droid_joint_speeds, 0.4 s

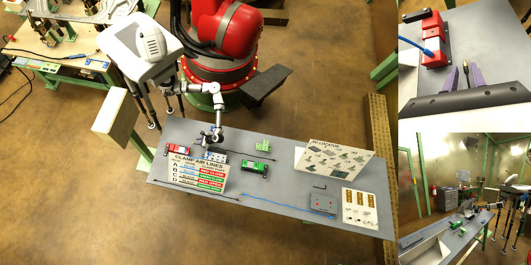R joints -43 101 108 93 -145 -84 -70, 651 -92 63, -60 -39 -70, -55 83 1, 30. Torso joints 591. Base. Camera 1109 -469 1615, -30 26 -92, 69 73 -2

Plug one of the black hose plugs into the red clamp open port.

[0.01, -0.06, 0.04, 0.01, 0.05, 0.05, 0.00, 0.73, 0.000, 0.000, 0.000, 0.000]
